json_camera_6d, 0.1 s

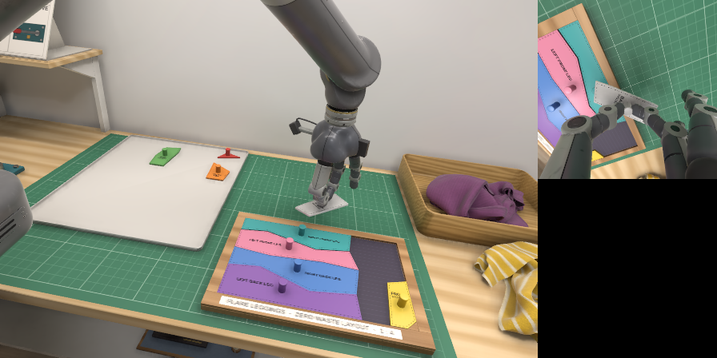R 126 36 731, -6 84 54, 56 -42 71, 8, tips 0 -16 175, 30 97 176, 0 15 177, -30 94 176. Camera 485, 8 -86 -50
{"arm": {"position": [0.126, 0.036, 0.731], "rotation": [-0.829, -0.343, 0.442, 0.557, -0.423, 0.715], "gripper": 0.008, "thumb": [0.000, -0.016, 0.175], "index": [0.030, 0.097, 0.176], "middle": [0.000, 0.015, 0.177], "ring": [-0.030, 0.094, 0.176]}}

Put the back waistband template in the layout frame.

{"arm": {"position": [0.168, 0.056, 0.703], "rotation": [-0.947, -0.224, 0.231, 0.315, -0.506, 0.803], "gripper": 0.000, "thumb": [0.000, -0.003, 0.170], "index": [0.030, 0.096, 0.176], "middle": [0.000, -0.005, 0.168], "ring": [-0.030, 0.094, 0.176]}}
